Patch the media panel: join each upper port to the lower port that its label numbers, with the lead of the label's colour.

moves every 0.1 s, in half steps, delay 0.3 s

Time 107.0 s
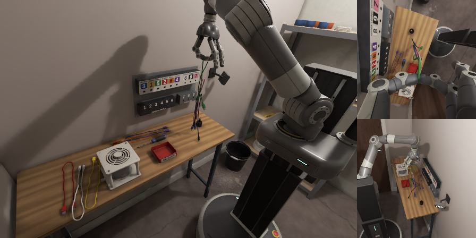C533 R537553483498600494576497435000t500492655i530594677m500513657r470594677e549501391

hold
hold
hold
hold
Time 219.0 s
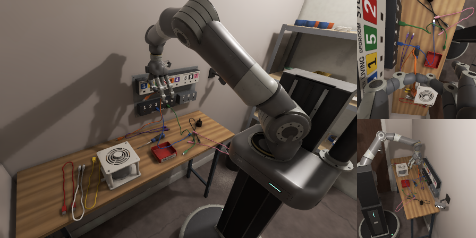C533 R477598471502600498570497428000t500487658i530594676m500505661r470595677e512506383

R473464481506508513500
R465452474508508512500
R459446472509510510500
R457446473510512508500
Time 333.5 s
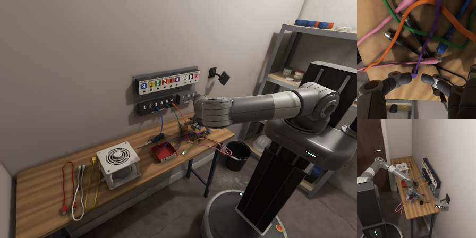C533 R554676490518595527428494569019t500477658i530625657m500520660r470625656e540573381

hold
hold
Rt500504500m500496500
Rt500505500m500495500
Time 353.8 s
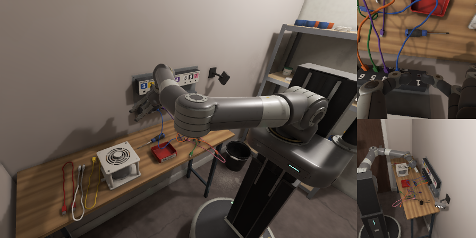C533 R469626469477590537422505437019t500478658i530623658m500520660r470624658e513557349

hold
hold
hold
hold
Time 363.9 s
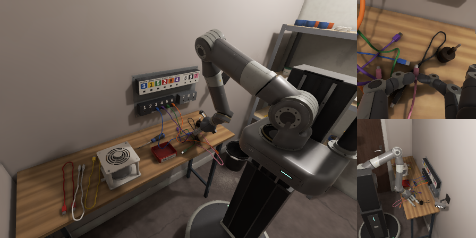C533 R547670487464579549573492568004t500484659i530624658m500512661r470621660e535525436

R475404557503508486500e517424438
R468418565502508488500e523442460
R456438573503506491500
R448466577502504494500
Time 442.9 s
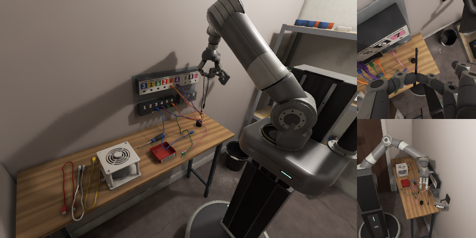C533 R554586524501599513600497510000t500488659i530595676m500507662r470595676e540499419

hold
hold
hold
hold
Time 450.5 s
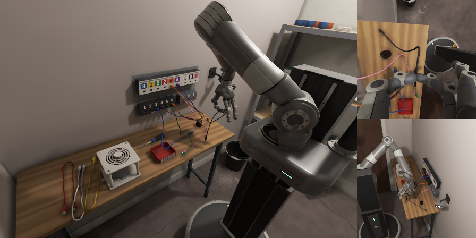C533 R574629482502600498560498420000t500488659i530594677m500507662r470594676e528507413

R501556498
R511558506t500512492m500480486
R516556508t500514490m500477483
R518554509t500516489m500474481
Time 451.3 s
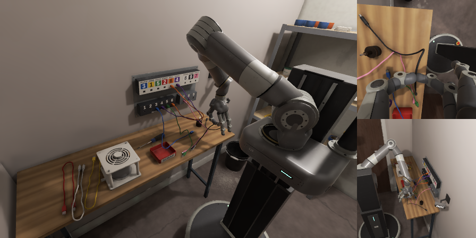C533 R570651478502600498560497420000t500488659i530594677m500507662r470594676e524518419

R528550517
R526548516m500466471
R521546512
R519542511
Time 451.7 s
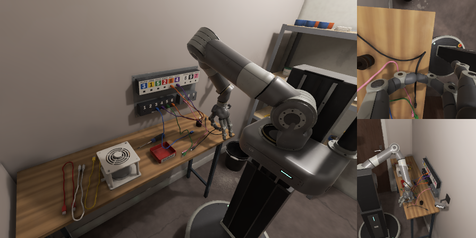C533 R576663482502600498560497420000t500488659i530594677m500507662r470594676e526527428

R516540510t500521484m500467473r500499500
R514538509t500518487i500497501m500472478r500496501
R512532509t500515490i500494502m500476483r500494502
R507520505t500512492i500495502m500481487r500496502
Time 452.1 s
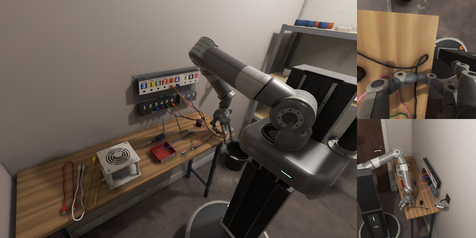C533 R581673485502600498560497420000t500488659i530594677m500507662r470594676e529536436

Ri500499500r500500501
Rt500513492i500503499m500479486r500503499
Rt500515490i500504498m500476483r500504498
Rt500515489i500504499m500475482
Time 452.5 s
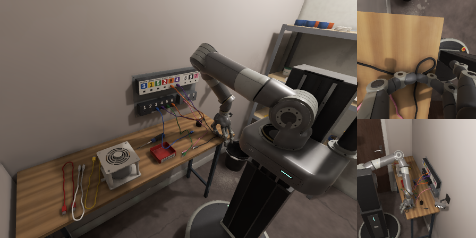C533 R584680486502600498560497420000t500488659i530590678m500507662r470590678e531541440

Rt500508493i500510495m500485488r500510495
Rt500495497i500520489m500503495r500517491
Rt500485499i500519489m500517498r500526484
Rt500483500i500521486m500519499r500520487
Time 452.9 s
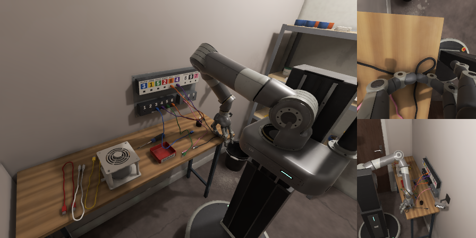C533 R584680486502600498560497420000t500488659i530593677m500507662r470593677e531541440

Ri500516488m500517501r500514490
Ri500510492m500507500r500508493
Rt500495500i500505496m500502500r500505496
hold
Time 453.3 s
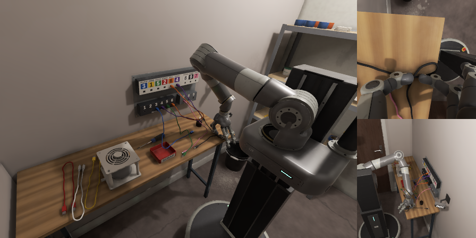C533 R584680487502600498560497420017t500478658i530614665m500519660r470616663e531542440

Rt500499500i500501499
Rt500501501
hold
R500496500
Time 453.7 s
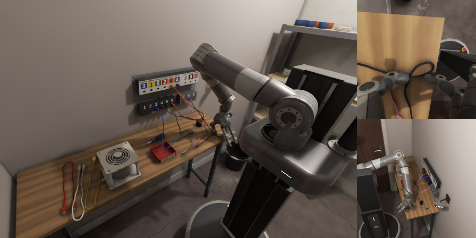C533 R584680487502600498560497420032t500471657i530624657m500526660r470625657e531541440

R500476500t500502500
R500456500t500501500
R500450500
R501456498
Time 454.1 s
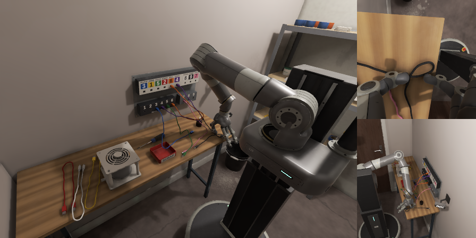C533 R584680487502600498560497420032t500471658i530624657m500526660r470625657e531541440

R500472500
hold
hold
hold
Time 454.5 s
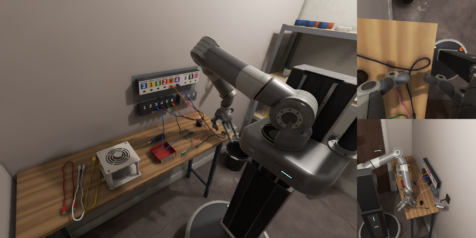C533 R584670487502600498560498420031t500472658i530624657m500526660r470625657e531534436

B504500500
B517500500
B532500500
B542500500
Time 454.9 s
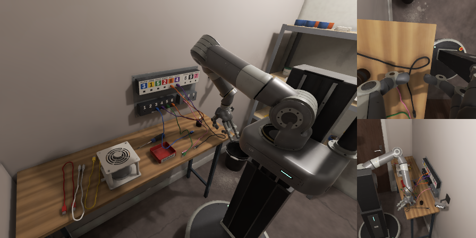C533 R584669487502600498560497420031t500472658i530624657m500526660r470625657e531533436

B544500500
B537500499
B522500499
hold
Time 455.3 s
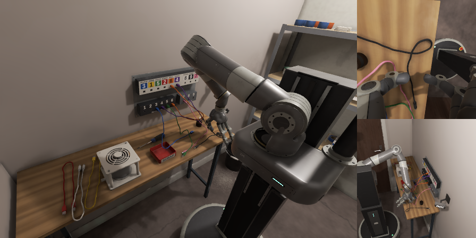C533 R571669478502600498560497420031t500472658i530624657m500526660r470625657e521533429

hold
hold
hold
hold
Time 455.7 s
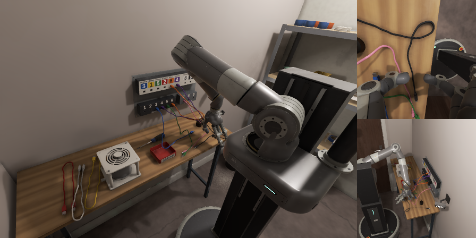C533 R565669473502600498560497420031t500472658i530624657m500526660r470625657e512533423

hold
hold
hold
R499472497t500503500m500497501
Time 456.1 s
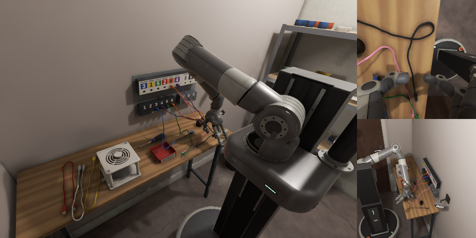C533 R565669473502600498560497420031t500472658i530624657m500526660r470625657e512533423

R496442494500502500500t500505500m500495501
R486420486498506499500m500495500
R479406475496510499500t500504500m500495500
R469398467496514499500t500503500m500495500
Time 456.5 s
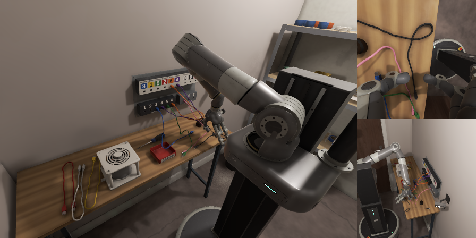C533 R565664473502600498560497420029t500473658i530624657m500525660r470625657e512531422

R465396462496518499500t500503500
R462398458494518498500t500500499m500499500
R462398458494518498500t500503498i500498502m500494497r500499501
R462396458494518498500t500502500i500501500m500500499r500500499e499444410
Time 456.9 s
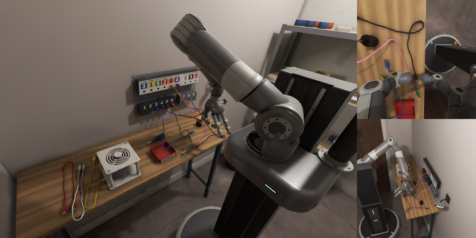C533 R560643467502600496552496415018t500478658i530624657m500519660r470625657e510516410

R462396458494520498500t500502499i500498502m500495498r500499501
R458398457494520498500t500501500i500501499m500502501r500501499
R457400454494520498500r500504497
R453404453495522496500i500501499r500502498
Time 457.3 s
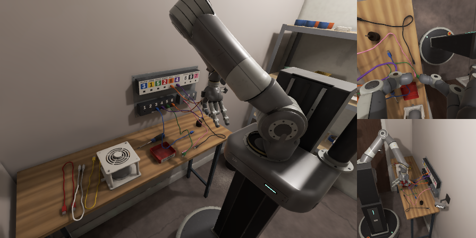C533 R551620458503600494540493408013t500480658i530624657m500516659r470623658e510502390

R447408448495524496500
R438418443495526496500
R430428440495528496500e513488413
R419444436498532495500e506500415
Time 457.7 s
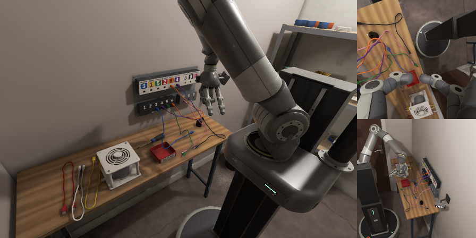C533 R542598448503600491523490403013t500480657i530625657m500517660r470624657e513491370

R412462433498534493500
R407478429498536493500
R405488429500536494500
R405492429500534494500
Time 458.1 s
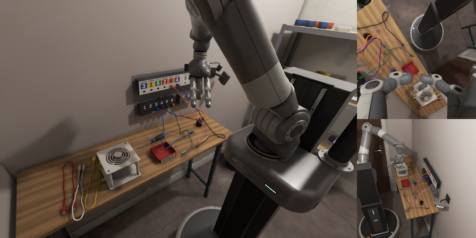C533 R526584434504599489500489401013t500480657i530625657m500517660r470624657e517488349

R403494428501534496500
R402496430503532497500
R403498428503532497500
R403502428503532499500
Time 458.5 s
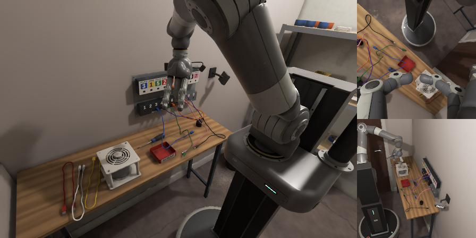C533 R505581419507599489473491404013t500480657i530625657m500517660r470624657e517491333

R403506428503530499500
R403506428504528500500
R403508428504528500500e495524466
R405514429504528501500e491528471
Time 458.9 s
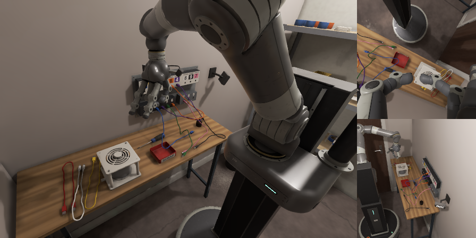C533 R484581403507599491450495414013t500480657i530625657m500517660r470624657e519494322

R406522431503526503500
R408536438503524503500
R409552447503522503500
R413570457503520503500
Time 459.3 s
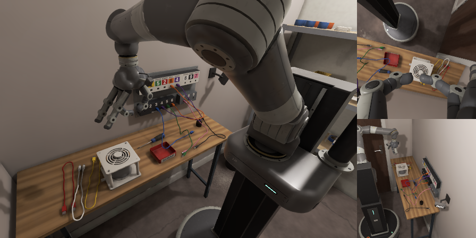C533 R463583387506600493432499426013t500480657i530625657m500517660r470624657e518500315

R420582464502516505500
R427590473502514505500
R431594479502514505500e455570500
R434600482500512504500e457574501
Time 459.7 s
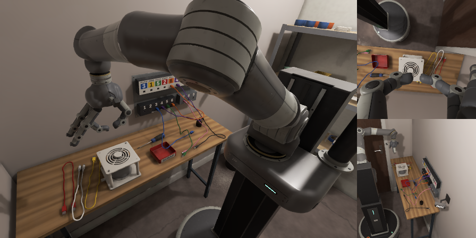C533 R444596376504600496421500438013t500480657i530625657m500517660r470624657e512508313

R437604485500512504500
R438604488502512505500
R442602489502510505500
R440604489500510504500
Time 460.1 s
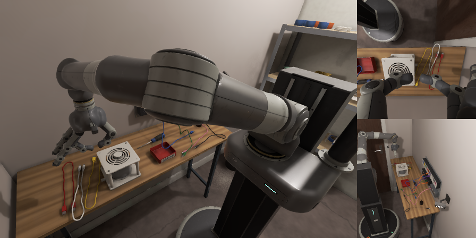C533 R429617372502600497415500447013t500480657i530625657m500517660r470624657e503523313

R440604489500510504500
R446602491502510505500
R454598492502508505500
R468592495500506504500e484574520
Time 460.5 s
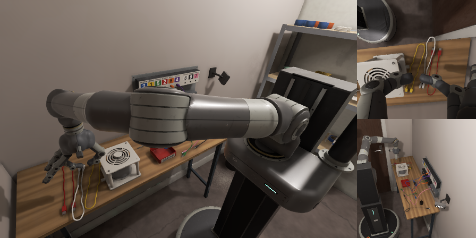C533 R415639369500600498411499454013t500480657i530625657m500517660r470624657e495539317

R480584497
R491572501
R497556501
R501532503
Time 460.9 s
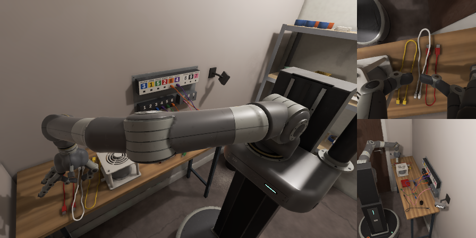C533 R407660367499600499409499459013t500480657i530625657m500517660r470624657e490555323

R500510500
hold
hold
R498522499
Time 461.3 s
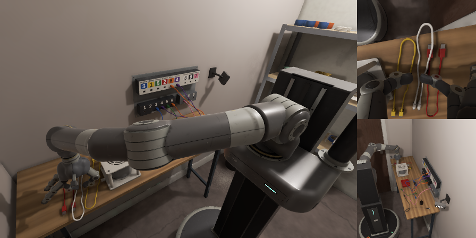C533 R406670367498600499409498459013t500480657i530625657m500517660r470624657e488563326

R494540498
R496544499
R496536499
R500530500
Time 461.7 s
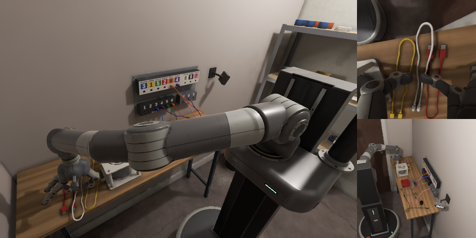C533 R405673367498600499409498459013t500480657i530625657m500517660r470624657e488565326

R499524502
R500516500
Rt500499502
hold
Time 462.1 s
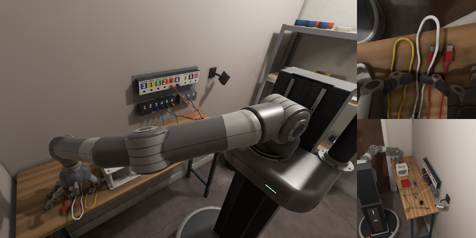C533 R405680367498600499409498459013t500481657i530625657m500517660r470624657e488571329

Rt500499503
Rt500498503m500496501
Rt500498502
Rm500495500
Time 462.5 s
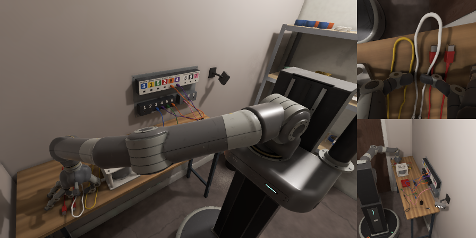C533 R405681367498600499409498459013t500481656i530625657m500517660r470624657e488571329

R500510500m500494500
hold
Rm500495500
Rm500494500
